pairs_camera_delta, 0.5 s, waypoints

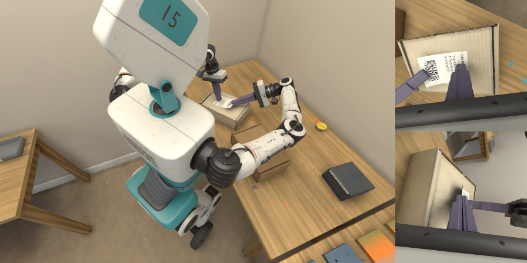R 195 -153 965, -86 23 45, -46 -74 -50, 0. L 119 -185 1010, 26 70 67, -76 -28 59, 0. Base. Camera 794, -6 -60 -80

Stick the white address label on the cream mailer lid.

R: position x=+0 y=+0 z=+0 rotation rx=-0.3 ry=-0.3 rz=+0.2 grip=+14 | L: position x=+14 y=+2 z=-15 rotation rx=-0.1 ry=-0.3 rz=-0.1 | base forward=+0 left=+0 turn_left=+0.0
